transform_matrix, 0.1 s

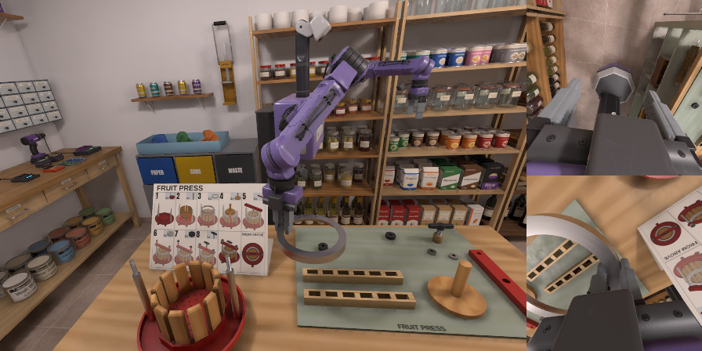R 125 -622 223, 0 0 -100, -98 21 0, 19. L 545 215 368, 0 0 -100, 22 -98 0, 94. Base. Camera 291 -1161 625, -34 85 -40, 94 34 -7
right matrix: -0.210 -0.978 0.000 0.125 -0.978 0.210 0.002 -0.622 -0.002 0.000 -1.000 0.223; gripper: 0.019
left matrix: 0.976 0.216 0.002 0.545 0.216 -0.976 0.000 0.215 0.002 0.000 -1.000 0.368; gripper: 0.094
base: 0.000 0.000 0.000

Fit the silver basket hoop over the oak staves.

right matrix: -0.384 -0.923 0.000 0.093 -0.923 0.384 -0.001 -0.652 0.001 -0.001 -1.000 0.252; gripper: 0.000
left matrix: 0.976 0.216 0.002 0.544 0.216 -0.976 0.001 0.215 0.002 0.000 -1.000 0.368
